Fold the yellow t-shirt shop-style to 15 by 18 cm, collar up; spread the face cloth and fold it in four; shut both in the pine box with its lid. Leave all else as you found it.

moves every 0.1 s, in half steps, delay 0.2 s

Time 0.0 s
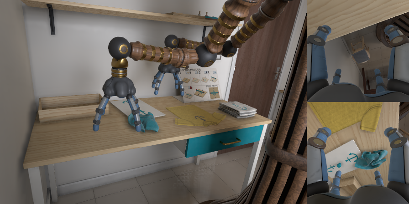C519 R526576539500600500437500423195t500390679i609500679m500609679r391500679e625511573 L469583431500600500563500577195t500610679i610500679m500390679r390500679e562517478

R501498498 L501498498
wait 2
L500498500500502500500
L499496504500506500500
L496494505498508499500
L494492504497508501500
L493490506497510501500
L493490508497512501500
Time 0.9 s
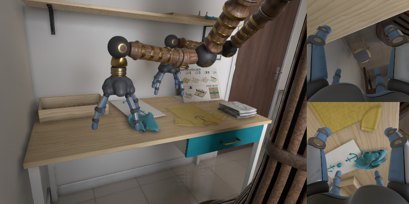C519 R526576539500600500437500423195t500390679i609500679m500609679r391500679e625511573 L468583432500600499567501575195t500610679i610500679m500390679r390500679e562517478

L492488510496514500500
L491486512496516500500
L490486513496518499500
L490486515494518498500
L489484517494520500500
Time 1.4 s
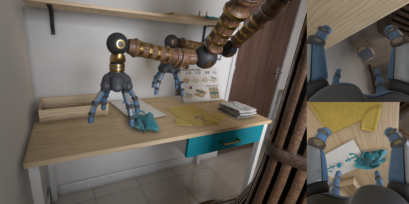C519 R526576539500600500437500423195t500390679i609500679m500609679r391500679e625511573 L466579435500600495576504565195t500610679i610500679m500390679r390500679e563518476

L488482519494522500500e500510489
L490480520492524499500e499510487
L491480522492526499500e498508489
L491480524492528499500e497508490
L492480525490528498500e497508490
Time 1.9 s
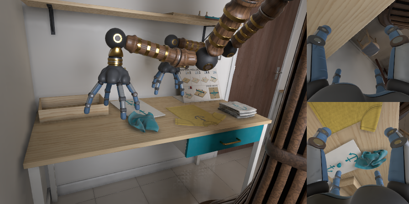C519 R526576539500600500437500423195t500390679i609500679m500609679r391500679e625511573 L462575440499599488588506547195t500610679i610500679m500390679r390500679e563520474

L494478528488530497500e498508489
L495478530489532496500e498508489
L498478532487532495500e498508489
L500478532486532497500e501510487
L501480535486534497500e501510487
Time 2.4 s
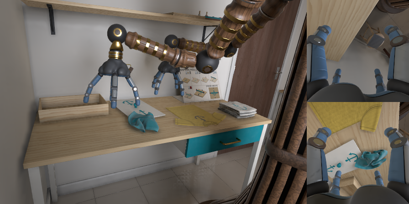C519 R526576539500600500437500423195t500390679i609500679m500609679r391500679e625511573 L460569448498597478598507518195t500610679i610500679m500390679r390500679e563523470

L502480539486534497500e499510487
L505480543486532497500e497508486
L506484545486532497500e497508486
L507486552490532498500e497508486
L508490557494530500500e497510486
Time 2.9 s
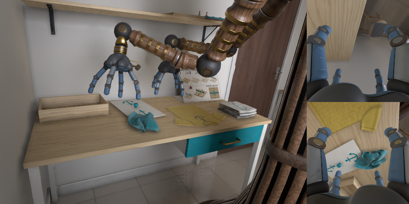C519 R526576539500600500437500423195t500390679i609500679m500609679r391500679e625511573 L460563459492594466599503486195t500610679i610500679m500390679r390500679e564527466

L511496565496526500500e494508487
L514500570500524500500e492508486
L517504571504522501500e493508484
L518510569506520502500e492510482
L518512563507518503500e489510479
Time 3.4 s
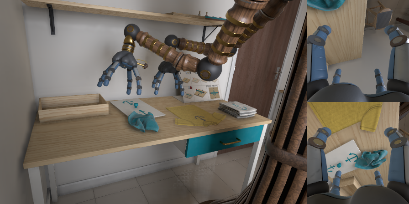C519 R526576539500600500437500423195t500390679i609500679m500609679r391500679e625511573 L462562477483592464592502460195t500610679i610500679m500390679r390500679e564530461

L517514550506516502500e487512473
L514514531504516501500e485514468
L507514505501516503500e483518461
L497514480497514503500e483520455
L490512460494514504500e483518450
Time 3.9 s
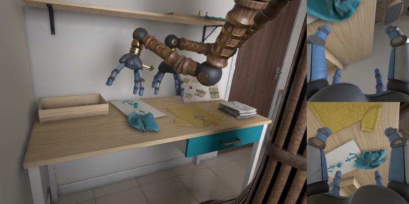C519 R526576539500600500437500423195t500390679i609500679m500609679r391500679e625511573 L466566491475592469583505445195t500610679i610500679m500390679r390500679e562534453

L487508445492512503500e487516450
L489508440489512502500e491516451
L492510439488512504500e493516452
L495510442489512502500e496514455
L496510449489512500500e496510460
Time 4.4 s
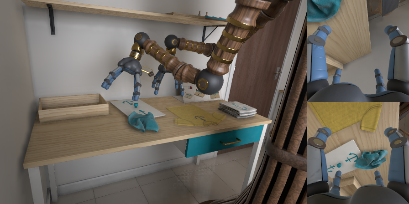C519 R526576539500600500437500423195t500390679i609500679m500609679r391500679e625511573 L463569479468588465575502434195t500610679i610500679m500390679r390500679e560539439

L497514458492512499500e499508465
L500518468497510497500e499506470
L502520479500512494500e497504475
L501520487502512494500e495504479
L500522496505512493500e494502483
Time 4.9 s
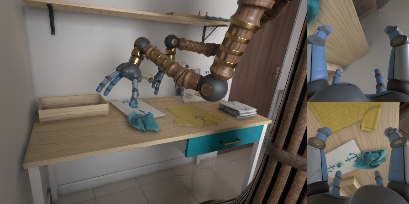C519 R526576539500600500437500423195t500390679i609500679m500609679r391500679e625511573 L463574468465586463568496426195t500610679i610500679m500390679r390500679e560543426

L498524506510512491500e492500488
L497524512513512490500e488500491
L498522516514510491500e488500491
L497520518514510491500e487498490
R503498499 L498520521516510491500e487498490
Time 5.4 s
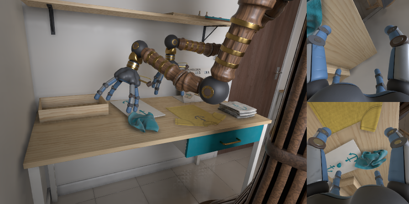C519 R526576539500600500437500423195t500390679i609500679m500609679r391500679e625511573 L462581469469591474558496419195t500610679i610500679m500390679r390500679e560544421

L499520519516510491500e488500491
L501518520516510491500e488500491
L503516520516510491500e487498490
L503516519517510489500e487498489
L504514517519510490500e489500489
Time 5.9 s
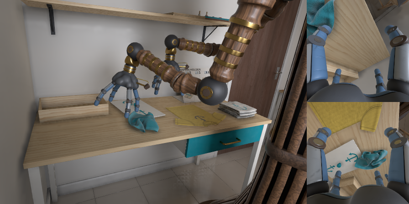C519 R526576539500600500437500423195t500390679i609500679m500609679r391500679e625511573 L462587476475596490550504414195t500610679i610500679m500390679r390500679e557544418

L503512519518508492500e489500489
L506510517516508491500e487498489
L506508517516508491500e487498489
L507506516516508493500e487498489
L507502516514508492500e485498488
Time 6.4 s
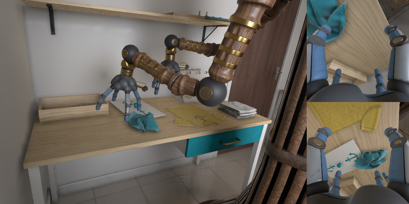C519 R526576539500600500437500423195t500390679i609500679m500609679r391500679e625511573 L463591482483598507544514411195t500610679i610500679m500390679r390500679e555544414

L506498513514508492500e483496489
L506496513512508492500e481496488
L506492511511510494500e477496487
L506490507509510495500e475494486
L506488502507510494500e471492486
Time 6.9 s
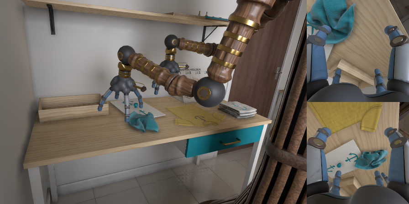C519 R526576539500600500437500423195t500390679i609500679m500609679r391500679e625511573 L464591487491598520538522410195t500610679i610500679m500390679r390500679e552543411

L506486500505512493500e467492485
L506486496502514494500e468492483
L506488491500514494500e467490481
L509490488500512494500e468490479
L510492485500512494500e468490477
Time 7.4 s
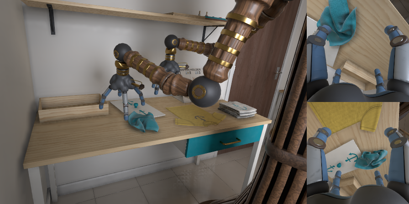C519 R526576539500600500437500423195t500390679i609500679m500609679r391500679e625511573 L466588488499597525528524407195t500610679i610500679m500390679r390500679e547542406

L510494480498512493500e469490475
L513496477497512492500e471488476
L514498475497512492500e473488475
L514500475497512492500e474488473
L515500472496510494500e474490473
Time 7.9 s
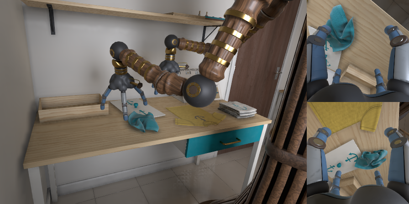C519 R526576539500600500437500423195t500390679i609500679m500609679r391500679e625511573 L469587483508597523519521404195t500610679i610500679m500390679r390500679e541540400

L516500470496510494500e477490472
L516502470496512494500e476488473
L516502470496514494500e476486473
L518500471496516494500e476486473
L518498471495518496500e476486473
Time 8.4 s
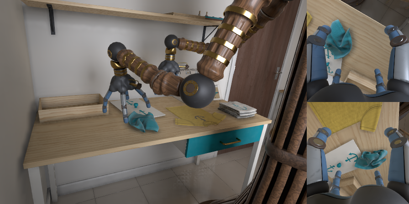C519 R526576539500600500437500423195t500390679i609500679m500609679r391500679e625511573 L473587475515597518509517402195t500610679i610500679m500390679r390500679e537538392

L517496472494522500500e476486473
L513494477494526504500e475484475
L511490483495530507500e474484479
L509486488497532507500e475484482
L507484494496532509500
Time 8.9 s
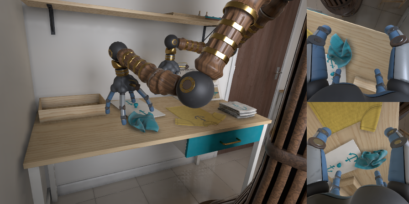C519 R526576539500600500437500423195t500390679i609500679m500609679r391500679e625511573 L477587468518598510488512401195t500610679i610500679m500390679r390500679e533535384

L503482499497530512500
L503484503498528510500
L503484503498526510500
L503484503498524510500e485492500
L502486505499520508500
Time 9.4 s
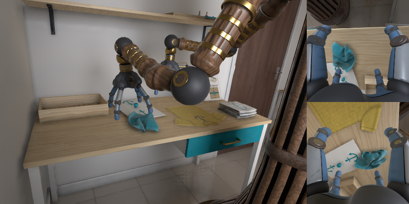C519 R526576539500600500437500423195t500390679i609500679m500609679r391500679e625511573 L477583467510599503459507409195t500610679i610500679m500390679r390500679e528531379

L504488506500518506500
L503488503498516506500
L503490503498514506500
L501490503500512506500e494496504
L503492503500510504500
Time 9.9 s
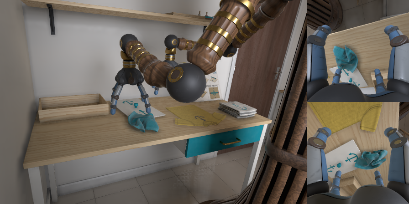C519 R526576539500600500437500423195t500390679i609500679m500609679r391500679e625511573 L477580468503600500443502418195t500610679i610500679m500390679r390500679e525529378

L504494501499506502500
L504496501499504502500
hold
hold
L503498499
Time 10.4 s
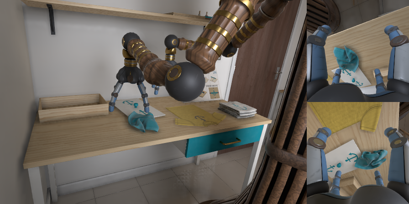C519 R526576539500600500437500423195t500390679i609500679m500609679r391500679e625510573 L477579468500600500437500423195t500610679i610500679m500390679r390500679e524528377

hold
hold
L504496500
hold
L504498500
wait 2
L503498499 B500500498
B498500488
B495500473
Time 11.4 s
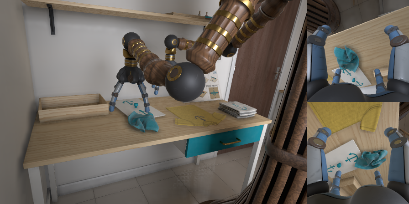C519 R526576539500600500437500423195t500390679i609500679m500609679r391500679e625510573 L477578468500600500437500422195t500610679i610500679m500390679r390500679e524529377

B492500459
B490500447
B489501438
B488501433
B488501432
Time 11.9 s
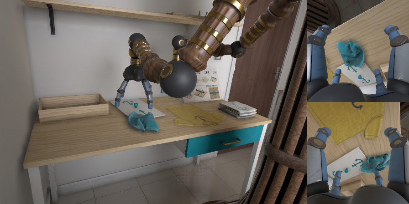C519 R541576549500600500428500431195t500390679i609500679m500609679r391500679e643510571 L484578485501600500428500431195t500610679i610500679m500390679r390500679e520529389

B489501434
B490501440
B491500450
B493500463
B496500477
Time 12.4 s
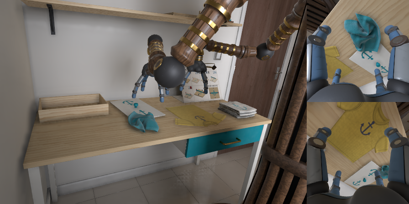C519 R576576563500600500413500451195t500390679i609500679m500609679r391500679e681511560 L505578516500600500413500451195t500610679i610500679m500390679r390500679e515528414

hold
hold
hold
hold
hold
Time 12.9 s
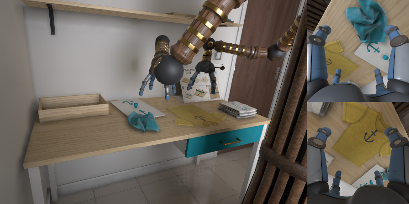C519 R588576566500600500409500458195t500390679i609500679m500609679r391500679e691511554 L513578524500600500409500457195t500610679i610500679m500390679r390500679e516528422

hold
Rt500504500i496500500m500496500r504500500 Lt500496500i496500500m500504500r504500500
Rt500509500i491500500m500491500r509500500 Lt500490500i490500500m500510500r510500500
Rt500511500i489500500m500489500r511500500 L502500501t500488500i488500500m500512500r512500500
Rt500510500i489500500m500489500r511500500 Lt500491500i489500500m500511500r511500500
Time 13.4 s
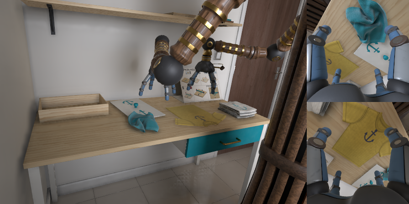C519 R588576566500600500409500458195t500391679i608500679m500608679r392500679e691510555 L513578524500600500410500457195t500609679i609500679m500391679r391500679e516529421

Rt500507500i489500500m500489500r511500500 Lt500494500i489500500m500511500r511500500
Rt500505500i489500500m500489500r511500500 Lt500495500i489500500m500511500r511500500
R503498499t500505500i489500500m500489500r511500500 Lt500494500i489500500m500511500r511500500
Rt500506500i489500500m500489500r511500500 Lt500493500i489500500m500511500r511500500
Rt500508500i489500500m500489500r511500500 Lt500492500i489500500m500511500r511500500
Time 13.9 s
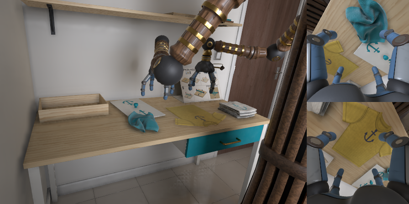C519 R588576566500600500409500458164t500406679i590500679m500590679r410500679e691510555 L512578524500600500410500457164t500594679i590500679m500410679r410500679e516528422

Rt500508500i489500500m500489500r511500500 Lt500492500i489500500m500511500r511500500
Rt500509500i489500500m500489500r511500500 Lt500492500i488500500m500512500r512500500
Rt500509500i489500500m500489500r511500500 Lt500491500i488500500m500512500r512500500
Rt500509500i488500500m500488500r512500500 Lt500491500i488500500m500512500r512500500
Rt500509500i488500500m500488500r512500500 Lt500491500i488500500m500512500r512500500
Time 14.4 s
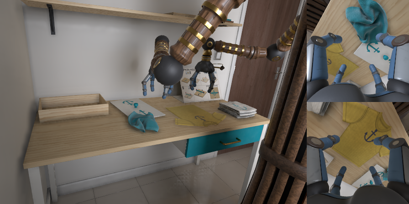C519 R588576566500600500409500458136t500418679i574500679m500574679r426500679e691510555 L513578524500600500410500457135t500582679i573500679m500427679r427500679e516528422

Rt500509500i488500500m500488500r512500500 Lt500491500i488500500m500512500r512500500
Rt500511500i487500500m500487500r513500500 Lt500489500i488500500m500512500r512500500
Rt500512500i487500500m500487500r513500500 Lt500488500i487500500m500513500r513500500
Rt500512500i487500500m500487500r513500500 Lt500488500i487500500m500513500r513500500
Rt500513500i487500500m500487500r513500500 Lt500487500i487500500m500513500r513500500
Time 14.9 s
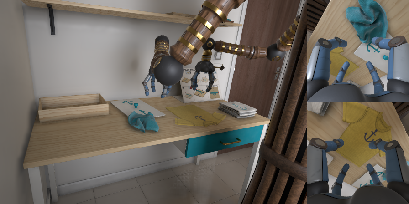C519 R588576566500600500409500458103t500433679i556500679m500556679r444500679e691510555 L513578524500600500410500457102t500567679i555500679m500445679r445500679e516528422

Rt500513499i487500499m500487499r513500499 Lt500487500i487500500m500513500r513500500
Rt500513499i487500499m500487499r513500499 Lt500487500i487500500m500513500r513500500
Rt500513500i494500500m500494500r506500500 Lt500487500i494500500m500506500r506500500
Rt500511500i495500500m500495500r505500500 Lt500487499i494500499m500506499r506500499
Rt500512500i496500500m500496500r504500500 Lt500490499i498500499m500502499r502500499
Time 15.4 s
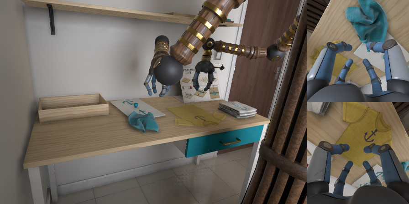C519 R588576566500600500409500458063t500454679i536500679m500536679r464500679e691510555 L513578524500600500410500457062t500546679i536500680m500464679r464500679e516528422

Rt500503499i493500498m500493498r507500498 Lt500493497i485500495m500515495r515500495
Rt500501500i499500500m500499500r501500500 Lt500498500i498500500m500502500r502500500
Rt500503500i500500501m500500501r500500501 Lt500498500i497500499m500503499r503500499
Rt500510497i489500495m500489495r511500495 Lt500490496i489500494m500511494r511500494
Rt500500501i500500501m500500501r500500501 Lt500499501i504500501m500496501r496500501
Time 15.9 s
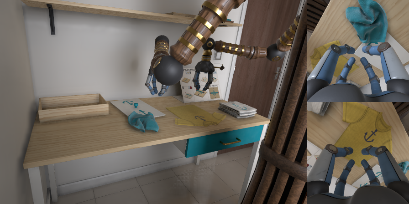C519 R588576566500600500409500458043t500466678i529500678m500529678r471500678e691510555 L513578524500600500410500457036t500531677i524500677m500476677r476500677e516528422

Rt500500501i502500501m500502501r498500501 Lt500499500i499500500m500501500r501500500
Lt500504503i510500504m500490504r490500504
R502500501 L504498501i505500502m500495502r495500502
hold
R503500503 L505498504i502500501m500498501r498500501
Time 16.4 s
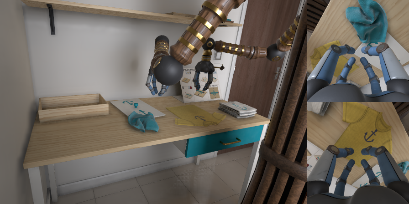C519 R588576566500600500409500458039t500470679i529500679m500529679r471500679e691510555 L513578524500600500410500457034t500528678i525500677m500475677r475500677e516528422

R502500505 L506498507
R502498505 L508500507
R502500505 L507500509
R503500508 L508500512
R503500508 L508500512
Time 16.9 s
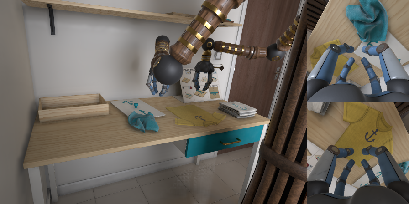C519 R587576567500600500409500458039t500470679i529500679m500529679r471500679e691510555 L513579526500600500410500457040t500530679i529500679m500471679r471500679e515528423

R503500510 L510500513
R503502510 L511498515
R503502510 L511500517
R502502511 L511500517
R501502513 L512500518
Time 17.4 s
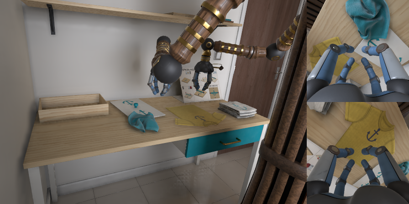C519 R588577570500600500409500458039t500470679i529500679m500529679r471500679e691510555 L515579530500600500409500458040t500530679i529500679m500471679r471500679e515528427

R503502514 L514500520
R503500514 L513500522
R503500514500498500500 L514500520
R503502514 L514500520502498501500
R501502513 L512500520
